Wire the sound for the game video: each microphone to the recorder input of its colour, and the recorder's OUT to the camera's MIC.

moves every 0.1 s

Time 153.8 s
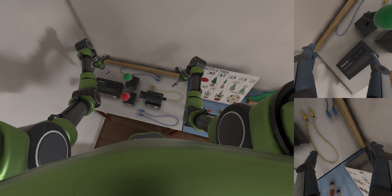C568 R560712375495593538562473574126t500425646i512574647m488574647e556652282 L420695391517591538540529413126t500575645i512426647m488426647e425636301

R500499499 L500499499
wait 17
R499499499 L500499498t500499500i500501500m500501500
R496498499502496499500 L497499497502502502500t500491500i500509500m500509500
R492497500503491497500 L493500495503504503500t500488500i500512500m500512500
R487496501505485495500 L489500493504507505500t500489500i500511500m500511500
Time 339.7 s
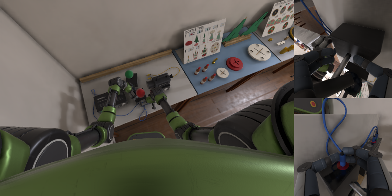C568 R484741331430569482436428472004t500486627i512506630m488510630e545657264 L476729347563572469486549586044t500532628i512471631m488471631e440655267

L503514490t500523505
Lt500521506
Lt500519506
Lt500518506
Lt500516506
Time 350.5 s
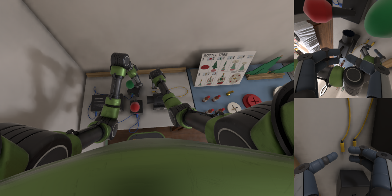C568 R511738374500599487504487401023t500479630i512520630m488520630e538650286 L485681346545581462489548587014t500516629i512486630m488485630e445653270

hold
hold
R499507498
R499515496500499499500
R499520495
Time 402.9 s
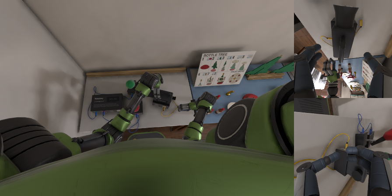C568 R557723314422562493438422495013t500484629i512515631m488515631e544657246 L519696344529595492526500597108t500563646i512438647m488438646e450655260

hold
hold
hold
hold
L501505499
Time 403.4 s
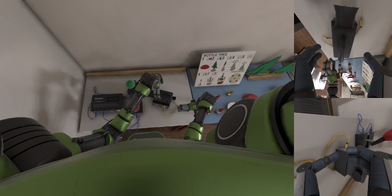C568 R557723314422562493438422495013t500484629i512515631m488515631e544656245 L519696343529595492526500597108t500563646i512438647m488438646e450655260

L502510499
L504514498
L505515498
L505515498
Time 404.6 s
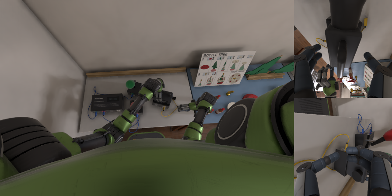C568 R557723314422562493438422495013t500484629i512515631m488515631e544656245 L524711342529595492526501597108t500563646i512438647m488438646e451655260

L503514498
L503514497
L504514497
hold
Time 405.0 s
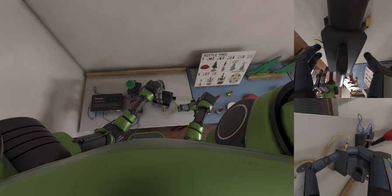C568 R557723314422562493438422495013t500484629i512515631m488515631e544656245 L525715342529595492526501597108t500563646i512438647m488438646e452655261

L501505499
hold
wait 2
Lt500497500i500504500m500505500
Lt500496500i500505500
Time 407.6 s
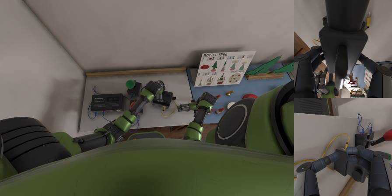C568 R557723314422562493438422495013t500484629i512515631m488515631e544656245 L525716342529595492526500597068t500540643i512454647m488454647e452655261

L500490500
L500487500500500500500
L500484500
L500483501
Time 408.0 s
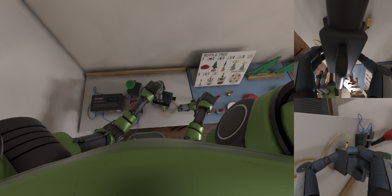C568 R557723313422562493438422496013t500484629i512515631m488515631e544656244 L525715341528596492526501597068t500540643i512455647m488454647e452655260

L500482501
hold
hold
L498480499
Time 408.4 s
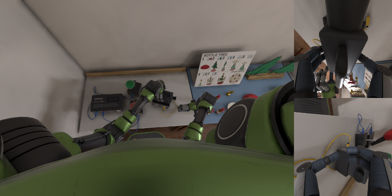C568 R557723313422562493438422496013t500484629i512515631m488515631e543656244 L525714341528596492526500597068t500540643i512455647m488454647e452655259

hold
hold
hold
hold
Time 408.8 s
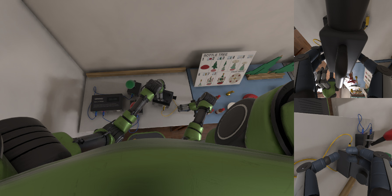C568 R557723313422562493438422496013t500484629i512515631m488515631e543656244 L525711341528596492526500597068t500540643i512455647m488454647e452655259

L498490498500498500500
L497489496500496500500
L496489493500492500500
L496490490500489500500
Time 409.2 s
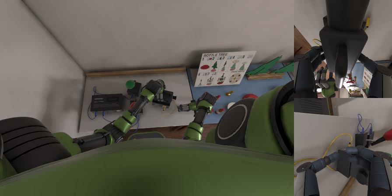C568 R557723313422562493438422496013t500484629i512515631m488515631e543656244 L525711340528596493522501598068t500540643i512455647m488454647e451655258

L495490488500486499500
L495490486500484499500
L495490486500484500500
L495489487500485500500
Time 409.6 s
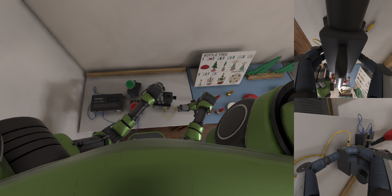C568 R557723313422562493438422496013t500484629i512515631m488515631e544656244 L524711337529596498506501600068t500540643i512455647m488455647e449656255

L496489490500488500500
L496490492500491500500
L497493495
L498497497
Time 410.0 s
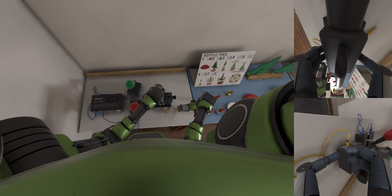C568 R557723313422562493438422496013t500484629i512515631m488515631e544656244 L523711334529596501494501600068t500540643i512455647m488455647e448656253

L498500498
L498501499
L498499499
L498498499
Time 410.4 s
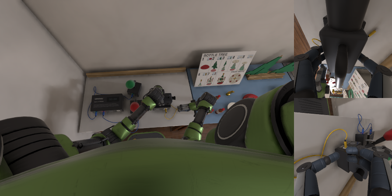C568 R557723313422562493438422496013t500484629i512515631m488515631e544656244 L523714334529596501493501600068t500540643i512455647m488454647e448656253

L498497498
L499497498
hold
L501505499t500473493i500526496m500523497
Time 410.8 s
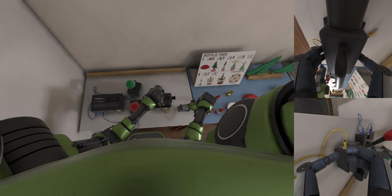C568 R557723313422562493438422495013t500484629i512515631m488515631e544656245 L523715335529596502493500600068t500540643i512455647m488454647e449656253

L501505499500500500500t500491499i500509500m500508500
Lt500501501i500499500m500499500
Lt500503503i500499500m500499500
Lt500504503i500499500m500498500
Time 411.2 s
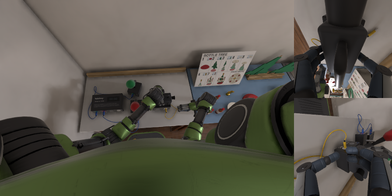C568 R557723314422563493438422495013t500484629i512515631m488515631e545657246 L524715336530595502494500600073t500542644i512451647m488451647e449656255

Lt500504502i500497500m500497500
Lt500514501i500489500m500488500
Lt500517500i500485500m500486500
Lt500514500i500491500m500492500
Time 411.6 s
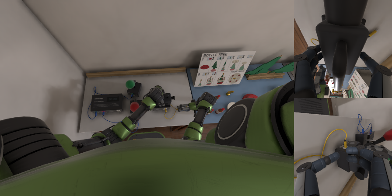C568 R557724314422562493438422495013t500484629i512515631m488515631e544656245 L523716335529596502493500600096t500554646i512441647m488441647e449656254

Li500497500
L499500498t500503500i500501500
hold
hold
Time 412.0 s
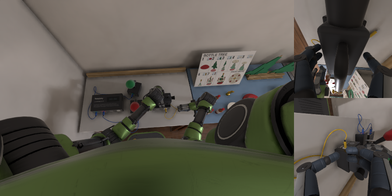C568 R557724314422562493438422495013t500484629i512515631m488515631e544656245 L523716335529596501493501600106t500561646i512439647m488439647e449656254

Lt500496500i500504500m500504500
hold
Li500504500m500504500
Lt500496500i500504500m500504500
Lt500496500i500504500m500504500
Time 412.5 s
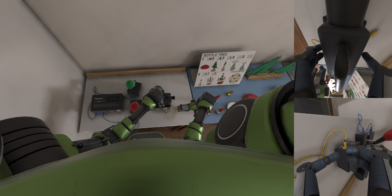C568 R557723314422562493438422495013t500484629i512515631m488515631e544656245 L523716335529596501493501600097t500557646i512443647m488444647e449656254

Lt500496500i500505500m500504500
Lt500496500i500505500m500504500
Lt500496500i500505500m500504500
Lt500496500i500505500m500504500
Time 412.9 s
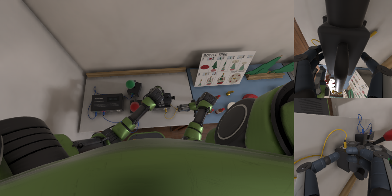C568 R557723314422562493438422495013t500484629i512515631m488515631e544656245 L523716335529596501493501600088t500553646i512448647m488448647e449656254

Lt500496500i500505500m500504500
Lt500496500i500505500m500504500
Lt500496500i500505499m500505500
Lt500496499i500499500m500505500
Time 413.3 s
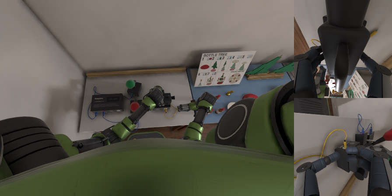C568 R557723314422562493438422495013t500484629i512515631m488515631e544656245 L523716335529596501493501600077t500547646i512453646m488453647e449656254

Lt500496497i500499500m500505498
Lt500495495m500499500
Lt500495493m500499500
Lt500494500i500505500m500508500
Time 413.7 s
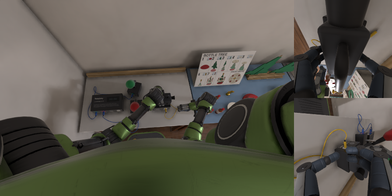C568 R557723314422562493438422495013t500484629i512515631m488515631e544656245 L523716335529596501493500600073t500542641i512452646m488452646e449656254

Lt500481500i500518499m500522498
Lt500469495i500529496m500533494
Lt500465490i500532494m500535492
L500498499t500465488
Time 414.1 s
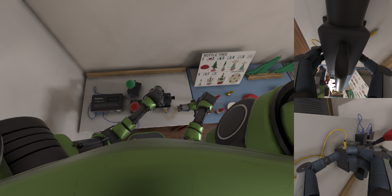C568 R557723314422562493438422495013t500484629i512515631m488515631e544656245 L523716335529596502493500600068t500540642i512455646m488455646e449656254

L500496499
L499493498
L498490495
L496488489
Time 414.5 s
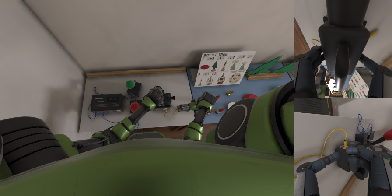C568 R557723313422562493438422496013t500484629i512515631m488515631e544656245 L523716334529596502493500600068t500541642i512455647m488456646e448656253

L494487481
R498499497500500500500 L491487474
L490488469
L489491469
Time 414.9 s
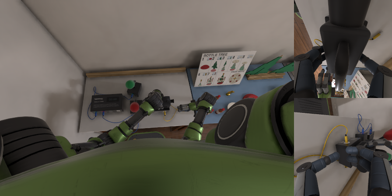C568 R556723313422562493438422496013t500484629i512515631m488515631e543656244 L520715326528596502494500600068t500542642i512457647m488457646e444657248

R499499498 L492491475
L494483483
hold
hold
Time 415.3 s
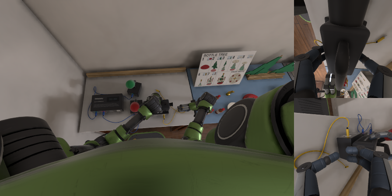C568 R557723313422562493438422496013t500484629i512515631m488515631e544656245 L518715321528596501494501600068t500542642i512456647m488456646e440657244

hold
hold
hold
hold
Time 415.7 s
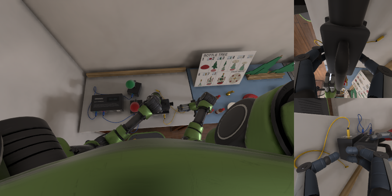C568 R557723313422562493438422496013t500484629i512515631m488515631e544656245 L519713321529596501493501600068t500542642i512456647m488456646e440657244

L499490499
L499492499
L499495499
L499498499
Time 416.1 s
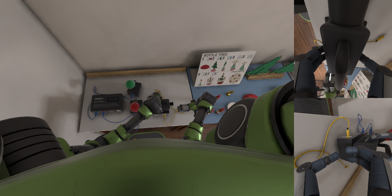C568 R557723313422562493438422496013t500484629i512515631m488515631e544656245 L519714321529596501493501600068t500542642i512456647m488456646e440657244

L498499498
L498499498
L497500498
L497501498
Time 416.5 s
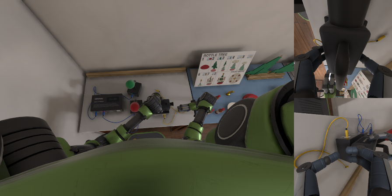C568 R556724313422562493438422496013t500484629i512515631m488515631e544656245 L519715322530595501493500600068t500542642i512457647m488457646e440657244

L496500500
L497499502
L497498506
L499498510
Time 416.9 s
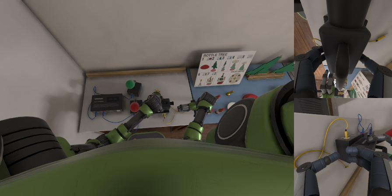C568 R556724313422562493438422496013t500484629i512515631m488515631e544656245 L520716324530596501493501600068t500542642i512456646m488457646e441657246

L501497514
L502496517
L504496520t500466489i500533495m500535492
L505496520i500532496m500535493
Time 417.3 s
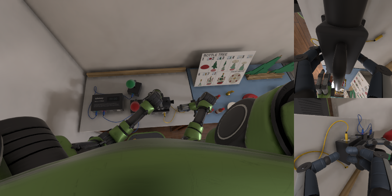C568 R557723314422562493438422496013t500484629i512515631m488515631e545657247 L521716329529596499494503600068t500537642i512452646m488452645e445657251

L505496517
L505497514
L505497510
L505504507t500482495i500520499m500521498
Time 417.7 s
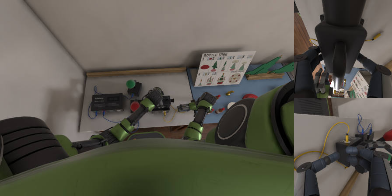C568 R557723314422562493438422496013t500484629i512515631m488515631e545657246 L522716331529596498495503600069t500536642i512450646m488451645e448656253

Lt500498499i500502500m500502500
Lt500502502i500500501m500499500
Lt500505505i500501501m500501501
L500503502t500506504i500503501m500502501
